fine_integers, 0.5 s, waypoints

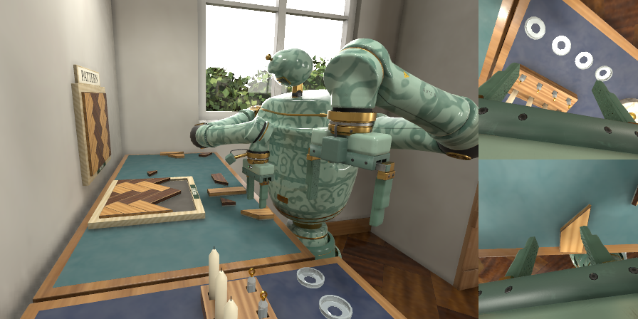R 373 104 74, -1 0 -100, -15 -99 0, 64. L 482 459 211, -1 0 -100, 0 100 0, 110. Base. Camera 861 701 378, -56 -80 -23, -82 57 3
37289,10383,7412,31330,-2290,-175,6374,48243,45946,21141,48,-31294,11,11000,0,0,0

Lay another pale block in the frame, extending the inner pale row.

37260,10108,7474,31371,-2291,-170,6374,48206,45630,21322,45,-31301,-60,11000,-3105,-10376,-841
